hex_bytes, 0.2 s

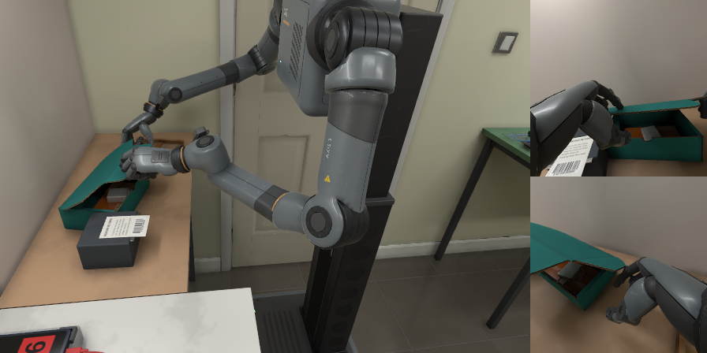R -368 551 970, 18 87 -47, -98 11 -19, 25, tips 17 17 124, 26 74 125, 6 44 75, -13 40 67. L -297 478 746, -56 76 33, 82 46 33, 27, tips 17 -17 123, 26 -77 125, 6 -44 79, -13 -40 67. Base. Camera 626, 3 53 85, 100 -6 0

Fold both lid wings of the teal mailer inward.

800800800800800800BB280080080080080C7FE8008008008008008006CB78F7DC6CC8726B8BE38008008008008008008008007E5800800800800800800
